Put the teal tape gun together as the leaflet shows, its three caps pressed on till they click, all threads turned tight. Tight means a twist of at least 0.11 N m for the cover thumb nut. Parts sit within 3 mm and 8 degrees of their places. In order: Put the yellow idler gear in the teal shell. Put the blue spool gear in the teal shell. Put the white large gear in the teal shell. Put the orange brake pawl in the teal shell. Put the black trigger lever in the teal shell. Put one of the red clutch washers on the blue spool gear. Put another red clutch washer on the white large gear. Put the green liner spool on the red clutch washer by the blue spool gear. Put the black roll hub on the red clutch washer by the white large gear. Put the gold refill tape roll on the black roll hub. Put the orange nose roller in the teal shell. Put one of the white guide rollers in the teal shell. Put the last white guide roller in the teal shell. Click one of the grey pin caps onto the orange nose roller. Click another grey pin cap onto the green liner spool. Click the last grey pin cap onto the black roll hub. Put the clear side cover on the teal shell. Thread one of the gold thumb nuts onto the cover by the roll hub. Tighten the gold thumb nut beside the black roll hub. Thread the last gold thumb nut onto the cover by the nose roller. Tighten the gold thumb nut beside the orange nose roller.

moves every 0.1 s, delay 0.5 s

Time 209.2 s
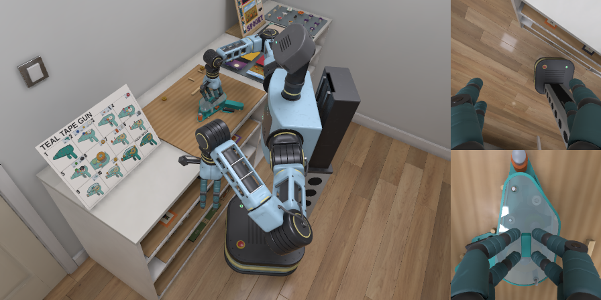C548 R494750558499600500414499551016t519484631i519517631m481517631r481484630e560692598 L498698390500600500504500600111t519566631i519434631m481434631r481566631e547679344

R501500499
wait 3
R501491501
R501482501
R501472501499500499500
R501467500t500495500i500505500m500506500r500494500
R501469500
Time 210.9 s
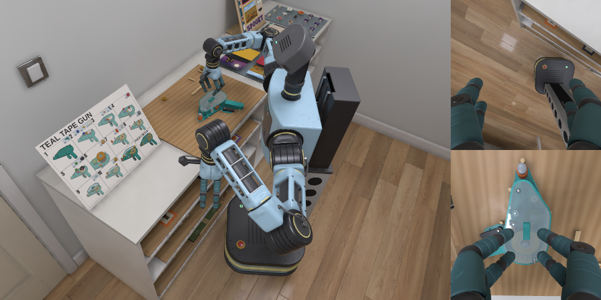C548 R494737558500600499414501551031t519476631i519523631m481524631r481476631e559691598 L498698390500600500504500600111t519566631i519434631m481434631r481566631e547679344

R496500507499502501500
R491501513499504501500
R487502520498506501500
R483503527497508500500e499504500 Le500500499
R481505534496510500500e498506499
R479507539496511501500e498509499
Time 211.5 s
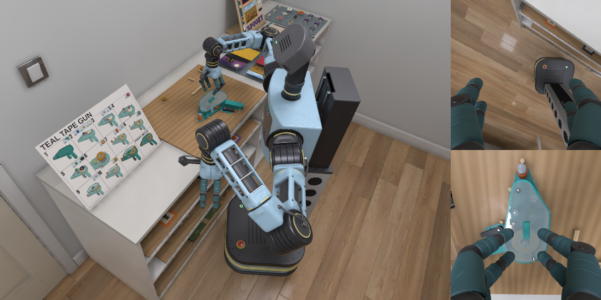C548 R494737559501600499414501551031t519476631i519524631m481524631r481476631e559691598 L498698390500600500504500600111t519566631i519434631m481434631r481566631e547679344

R479509545496512501500e496509499
R479512549496513501500e495509499
R481514553496513500500
R483516556497513500500e490506499
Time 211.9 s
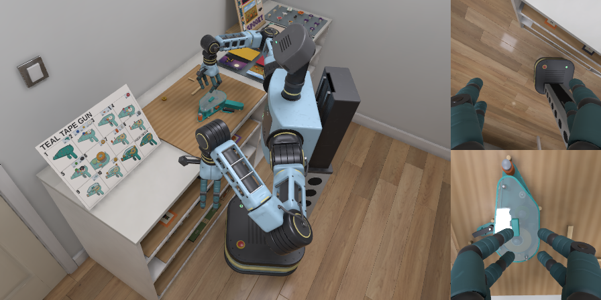C548 R489737565500600496418502557031t519476631i519524631m481524631r481476631e559692598 L498699390500600500504500600111t519566631i519434631m481434631r481566631e547679344

R485517557498513500500e488505499
R488517558499513500500e488506498
R492516559501512499500e485502498
R496515559502511499500e484499498
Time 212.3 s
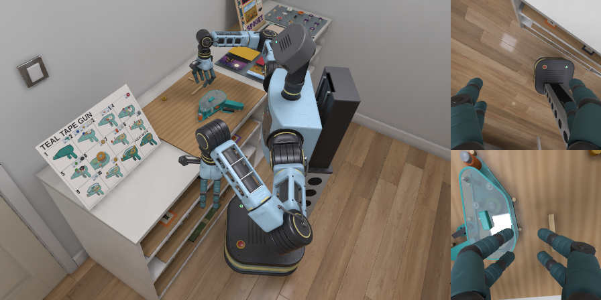C548 R482741581499600490427506568031t519476631i519524631m481524631r481476631e558695597 L498698390500600500504500600111t519566631i519434631m481434631r481566631e547679344

R500512558504510499500e485498498
R504508556505510499500e485495499
R507504553505510498500e485494498
R509499550506509498500e486492498
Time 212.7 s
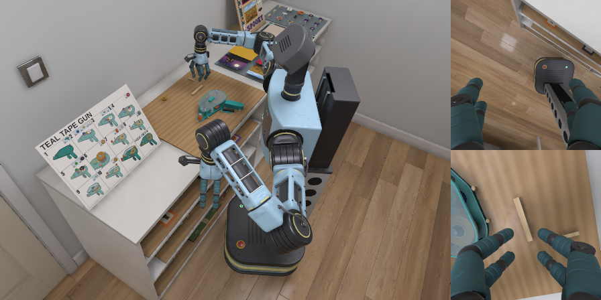C548 R477747600498599487438509578031t519476631i519524631m481524631r481476631e553697597 L498698390500600500504500600111t519566631i519434631m481434631r481566631e547679344

R511496547506508499500e488494498
R512493542507507499500e491492499
R512492535506506499500e494493498
R511492528505505499500e494493499
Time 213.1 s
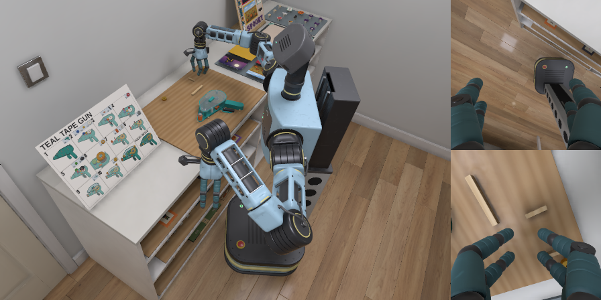C548 R477751619498599490448508585031t519476631i519524631m481524631r481476631e548696596 L498698390500600500504500600111t519566631i519434631m481434631r481566631e547679344

R510493521504504499500
R507495513
R504497507
hold
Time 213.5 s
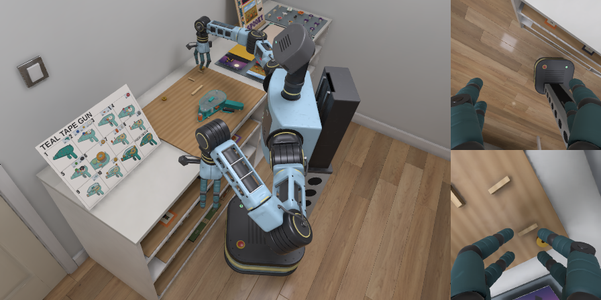C548 R480750635499600495456504590031t519476631i519524631m481524631r481476631e545693595 L498698390500600500504500600111t519566631i519434631m481434631r481566631e547679344

R501499500
hold
hold
hold
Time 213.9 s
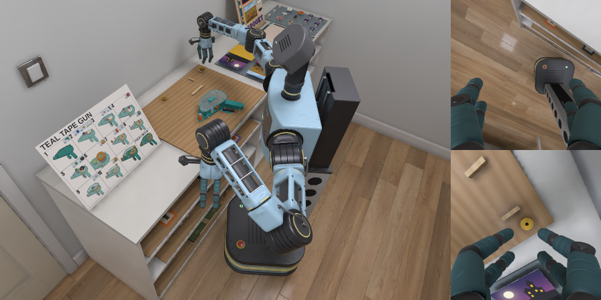C548 R483748642500600499460501592031t519476631i519524631m481524631r481476631e543692595 L498698390500600500504500600111t519566631i519434631m481434631r481566631e547679344

hold
R501499498
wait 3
R501512499
R502524499501500500500
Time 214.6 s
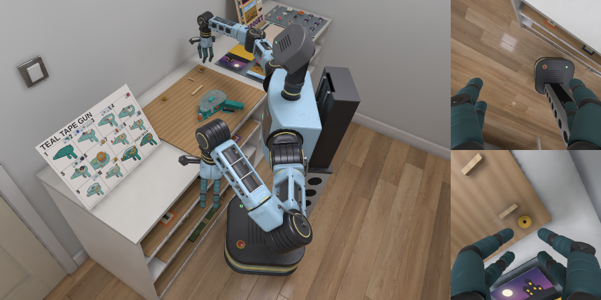C548 R483748642500600500460500592031t519476631i519524631m481524631r481476631e543692595 L498698390500600500504500600111t519566631i519434631m481434631r481566631e547679344

R502532499
R502530499
R501523499500500501500
R501515499
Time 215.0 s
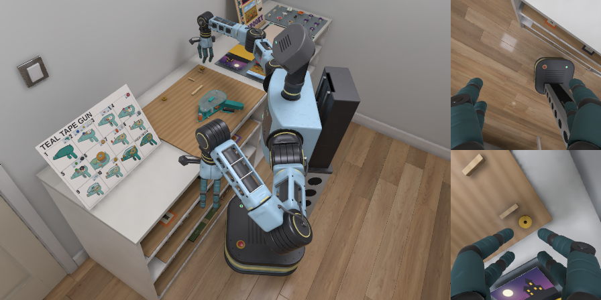C548 R483749642500600500460500592031t519476631i519524631m481524631r481476631e544692595 L498698390500600500504500600111t519566631i519434631m481434631r481566631e547679344

R501508499
hold
hold
Rt500504500i500496500m500495500r500505500
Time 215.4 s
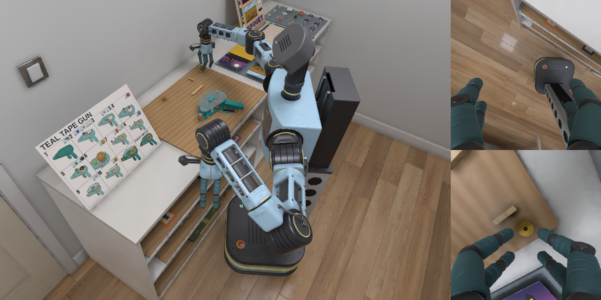C548 R483759642501600500460500592031t519476631i519524631m481524631r481476631e543695595 L498698390500600500504500600111t519566631i519434631m481434631r481566631e547679344

Rm500490500r500510500
Rt500504500i500496500m500494500r500506500
Rt500504500i500496500m500496500r500504500
Rt500504500i500496500m500497500r500503500
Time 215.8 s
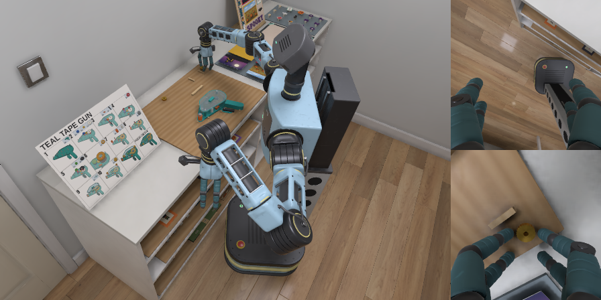C548 R483761642500600500460500592031t519476631i519524631m481524631r481476631e543695595 L498698390500600500504500600111t519566631i519434631m481434631r481566631e547679344

Rt500499500i500499500
Rt500503499i500494498m500495499r500504499
Rt500507497i500488496m500490496r500509496
Rt500511496i500484494m500486494r500513494
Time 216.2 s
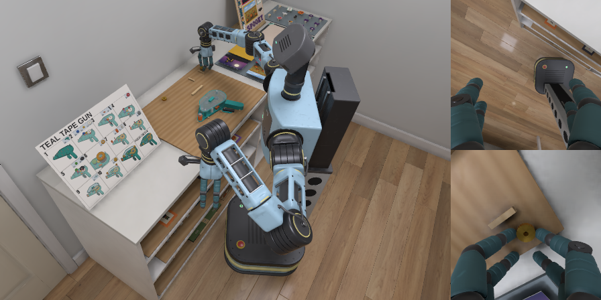C548 R483761642500600500460500592023t519481631i519520631m481517631r481483631e544695595 L498698390500600500504500600111t519566631i519434631m481434631r481566631e547679344

Rm500489495
Rt500510497i500484494r500507497
hold
hold
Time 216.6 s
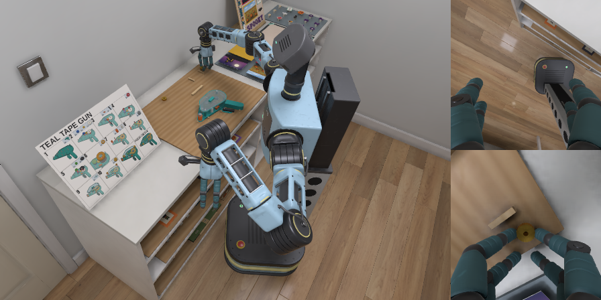C548 R483761642500600500460500592020t519482631i519518631m481512630r481488630e544695595 L498698390500600500504500600111t519566631i519434631m481434631r481566631e547679344

R501492498500499500500
R502484494500497500500
R506476485500493500500
R510472474500488500500
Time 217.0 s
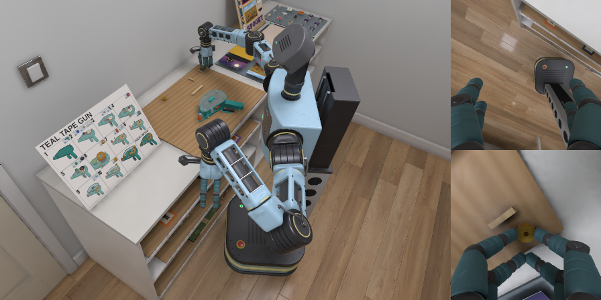C548 R483761642500600500460500592018t519483630i519517631m481506627r481494627e544695595 L498698390500600500504500600111t519566631i519434631m481434631r481566631e547679344

R515472461500481500500
R518475450500476500500
R521480442499472499500
R522484438499470499500
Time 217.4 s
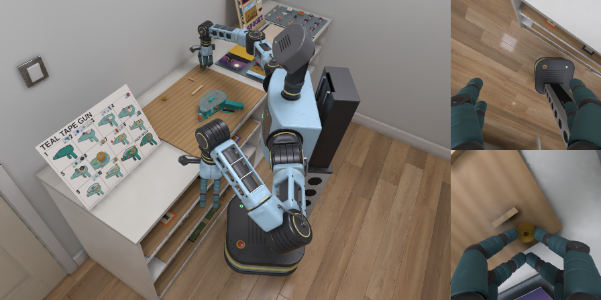C548 R484757640500600500457500590018t519483630i519517631m481506627r481494627e546694596 L498698390500600500504500600111t519566631i519434631m481434631r481566631e547679344

R523488436499468499500
R524492436499468499500
R523495437498469499500e528494497
R522498440498471499500
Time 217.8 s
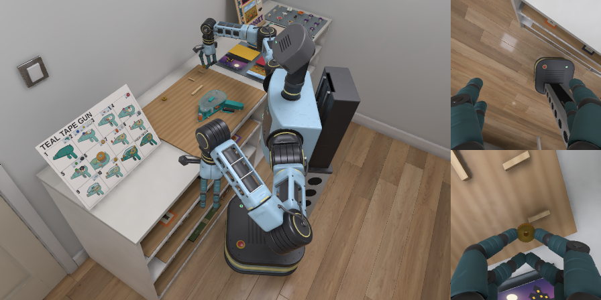C548 R489749625500600501436499577018t519483630i519517631m481506627r481494627e560689598 L498698390500600500504500600111t519566631i519434631m481434631r481566631e547679344

R519500448498474499500
R516502457498478499500
R512503468499484500500
R509504478499489500500
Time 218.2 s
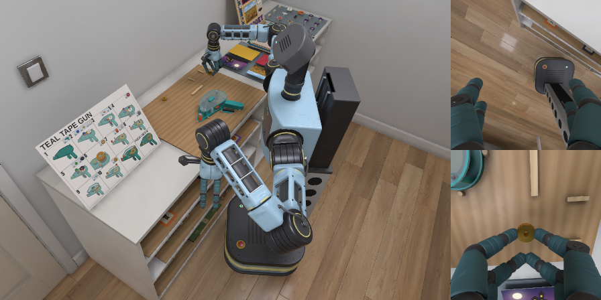C548 R496746604500600502413499550018t519483630i519517631m481506627r481494627e572685597 L498698390500600500504500600111t519566631i519434631m481434631r481566631e547679344

R506503487
hold
hold
hold
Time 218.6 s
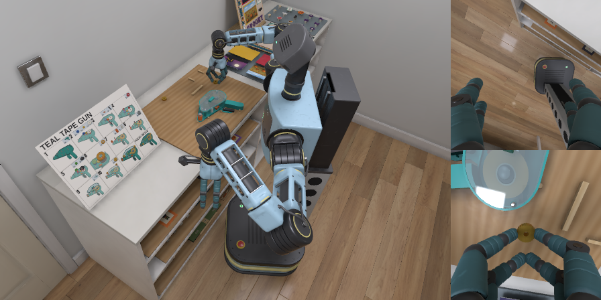C548 R501746589500600501403500525018t519483630i519517631m481506627r481494627e577684596 L498698390500600500504500600111t519566631i519434631m481434631r481566631e547679344

hold
R500500499499500500500
R500500497
R500500496
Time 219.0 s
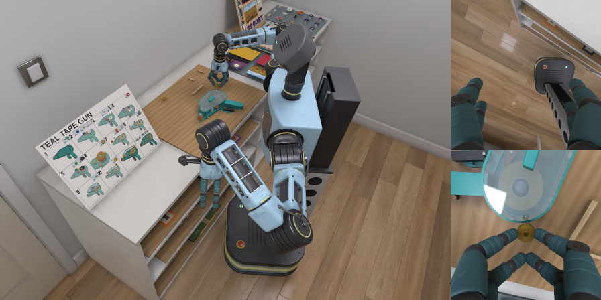C548 R502747586500600500402500520018t519483630i519517631m481506627r481494627e578684596 L498698390500600500504500600111t519566631i519434631m481434631r481566631e547679344

R500499495
R500499494
R500499494
R500499494
R500499494
R500500495
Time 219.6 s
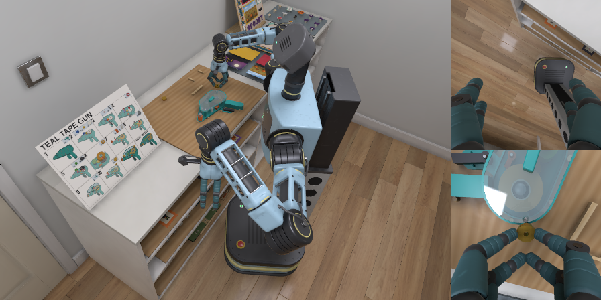C548 R502747585500600500402500520018t519483630i519517631m481506627r481494627e577684596 L498698390500600500504500600111t519566631i519434631m481434631r481566631e547679344

hold
hold
R501502499
R501504499
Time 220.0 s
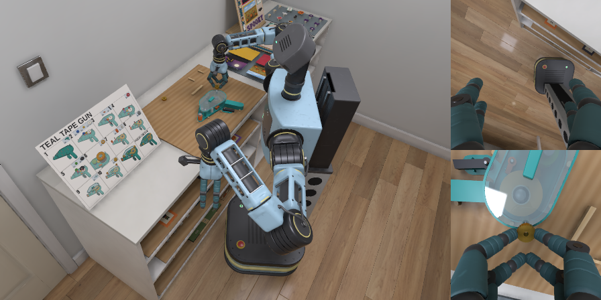C548 R502747583500600500402500520018t519483630i519517631m481506627r481494627e577684596 L498698390500600500504500600111t519566631i519434631m481434631r481566631e547679344

R501505500
R501505500
R501505500
hold
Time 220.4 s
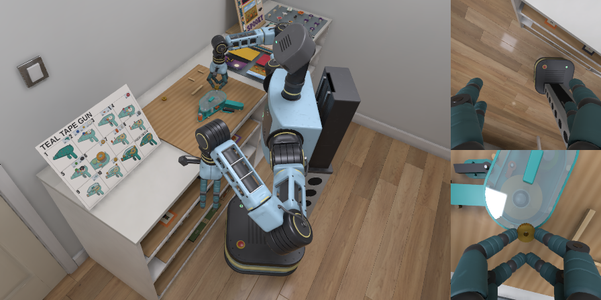C548 R501747582500600500402500520018t519483630i519517631m481506627r481494627e576684596 L498698390500600500504500600111t519566631i519434631m481434631r481566631e547679344

R501502500
hold
hold
hold
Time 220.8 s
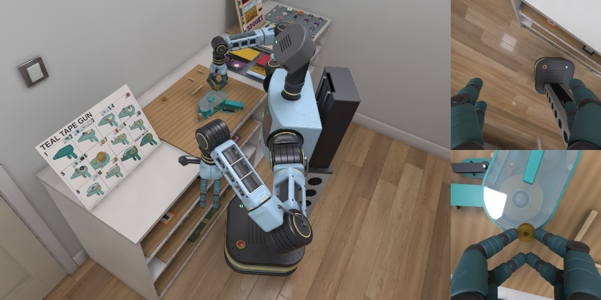C548 R501749582500600500402500520018t519483630i519517631m481506627r481494627e576684596 L498698390500600500504500600111t519566631i519434631m481434631r481566631e547679344

hold
R501500500
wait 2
R505501499500524500500
R508501497500548500500t500508498i500486495m500496499r500504499e507501499
R510500495500566500500m500497499
R509500493500572500500
R508501491500574499500i500487495
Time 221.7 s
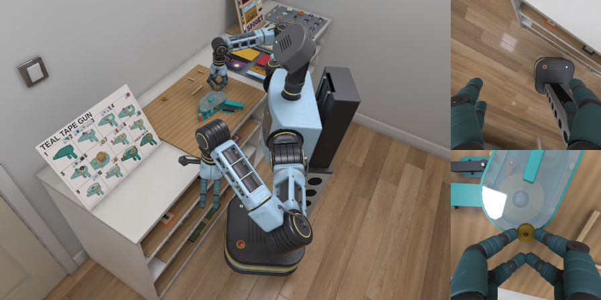C548 R501750582500600500402500520018t519483630i519517630m481506627r481494627e576684596 L498698390500600500504500600111t519566631i519434631m481434631r481566631e547679344

R505501489500574499500r500503499
R503501488500575499500
R500500488500575500500e498503501
R498501489500575500500e494504501
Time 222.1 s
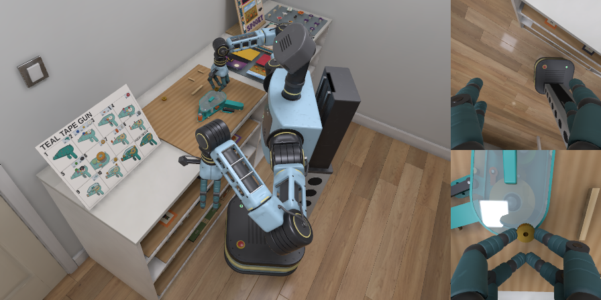C548 R504750581500600500425500566018t519482631i519517630m481506628r481494627e578684596 L498698390500600500504500600111t519566631i519434631m481434631r481566631e547679344

R495501490500574500500i500488496m500497499e492504502
R493501491500574500500e488504502
R491501493500574500500e489504503
R490501496500574500500e488506503
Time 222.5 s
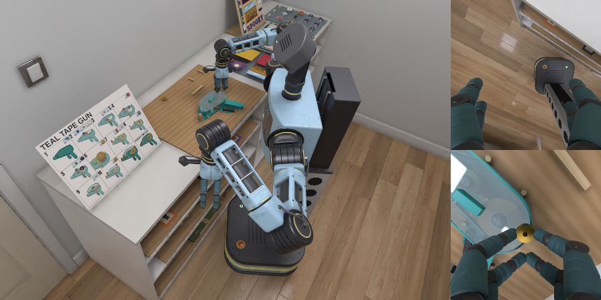C548 R505750577500600500501500600018t519482631i519516630m481506628r481493628e578683596 L498699390500600500504500600111t519566631i519434631m481434631r481566631e547679344

R489501498500574500500e487504502
R489501501500575499500
R489501504500575499500
R490501506500575500500
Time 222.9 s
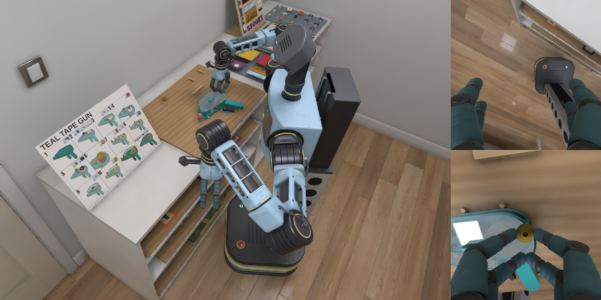C548 R503750574500600500577500564018t519482631i519517630m481507628r481493628e575685596 L498699390500600500504500600111t519566631i519434631m481434631r481566631e547679344

R491501508500574500500
R493501510500574500500
R495501511500574500500
R497501512500574500500
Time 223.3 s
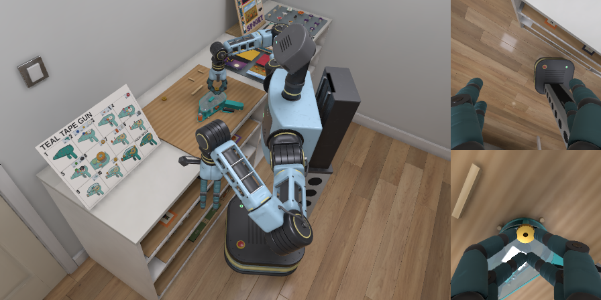C548 R500750573500600500599500483018t519483631i519517631m481507628r481493628e571686597 L498699390500600500504500600111t519566631i519434631m481434631r481566631e547679344

R500501513500575500500e501501500
R502501513500575500500e505502500
R505501512500573500500
R506501510500564500500
